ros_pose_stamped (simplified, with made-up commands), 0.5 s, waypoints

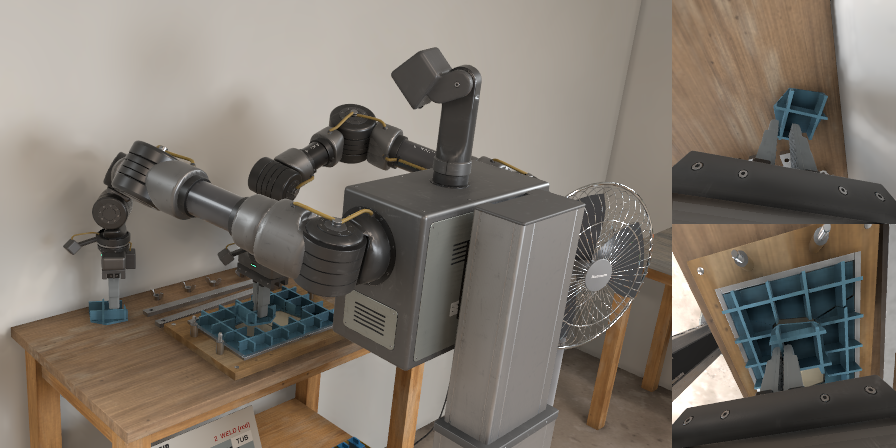R 415 100 71, 0 0 -100, 100 0 0, 3. L 665 298 49, 0 0 -100, 87 -48 0, 17. Base. Camera -739 1078 808, 66 -67 -33, -69 -72 8
right_pose: {position: {x: 0.4151, y: 0.1004, z: 0.0712}, orientation: {x: 0.707, y: 0.707, z: 0.000, w: 0.001}}
right_gripper: {position: 0.0028}
left_pose: {position: {x: 0.6652, y: 0.2981, z: 0.0486}, orientation: {x: 0.861, y: 0.508, z: 0.001, w: 0.001}}
left_gripper: {position: 0.0167}
base: {forward: 0.0000, left: 0.0000, turn_left: 0.000}

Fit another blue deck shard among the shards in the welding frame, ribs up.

right_pose: {position: {x: 0.4167, y: 0.1011, z: 0.0656}, orientation: {x: 0.707, y: 0.707, z: 0.000, w: 0.001}}
right_gripper: {position: 0.0000}
left_pose: {position: {x: 0.6649, y: 0.2986, z: 0.0394}, orientation: {x: 0.861, y: 0.508, z: 0.001, w: 0.001}}
base: {forward: 0.0006, left: 0.0000, turn_left: -0.001}
